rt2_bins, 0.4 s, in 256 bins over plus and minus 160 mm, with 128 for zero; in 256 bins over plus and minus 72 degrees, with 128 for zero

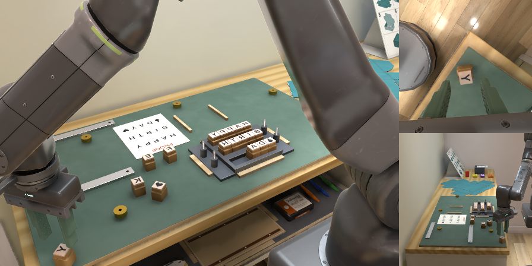R 347 424 79, 0 0 -100, 76 65 0, 42. Base. Camera -143 423 528, 74 -42 -52, -51 -86 -3

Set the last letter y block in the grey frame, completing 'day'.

0 129 128 107 128 128 134 157 128 128 128
